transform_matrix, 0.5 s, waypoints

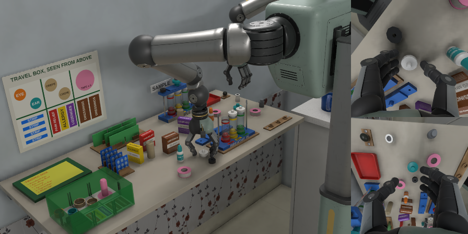R 566 -238 1039, 0 1 -100, -99 -13 0, 47, tips 0 -33 145, 23 31 146, 0 32 147, -23 31 147. L 395 162 924, -2 -3 -100, 71 71 -4, 47, tips 0 33 145, 23 -31 147, 0 -31 146, -23 -31 146. Base. Camera -643 1193 1759, 68 -59 -42, -68 -73 -6
right matrix: 0.126 -0.992 0.004 0.566 -0.992 -0.126 0.006 -0.238 -0.005 -0.005 -1.000 1.039; gripper: 0.047; thumb: 0.000 -0.033 0.145; index: 0.023 0.031 0.146; middle: 0.000 0.032 0.147; ring: -0.023 0.031 0.147
left matrix: -0.707 0.707 -0.023 0.395 0.708 0.706 -0.029 0.162 -0.004 -0.036 -0.999 0.924; gripper: 0.047; thumb: 0.000 0.033 0.145; index: 0.023 -0.031 0.147; middle: 0.000 -0.031 0.146; ring: -0.023 -0.031 0.146
base: 0.000 0.000 0.000

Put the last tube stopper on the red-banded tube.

right matrix: 0.126 -0.992 0.004 0.566 -0.992 -0.126 0.005 -0.238 -0.005 -0.004 -1.000 1.040; index: 0.023 0.031 0.147
left matrix: -0.707 0.707 -0.023 0.395 0.708 0.706 -0.029 0.163 -0.005 -0.036 -0.999 0.924; gripper: 0.028; thumb: 0.000 0.023 0.145; index: 0.023 -0.020 0.147; middle: 0.000 -0.021 0.146; ring: -0.023 -0.020 0.147
